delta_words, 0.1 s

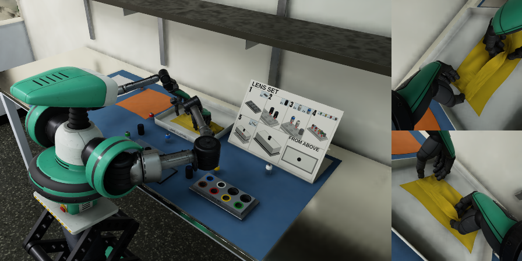R 7 885 1367, -4 100 8, 43 -6 90, 17, tips 15 31 124, 21 63 125, 4 65 125, -13 59 122, -28 61 110. L -69 882 1488, -8 98 -16, -89 -14 -44, 40, tips 15 -19 124, 21 -74 126, 4 -74 125, -13 -75 122, -28 -77 109. Base. Camera 906, 0 55 83, 100 0 0

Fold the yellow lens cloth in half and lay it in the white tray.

R left 1 up 2 near 1 close 6t500504500i500496500m500496500r500494500l500494500 L down 3 tipaway 0 open 2t500500500i500500500m500496501r500499500l500500500 B500500500
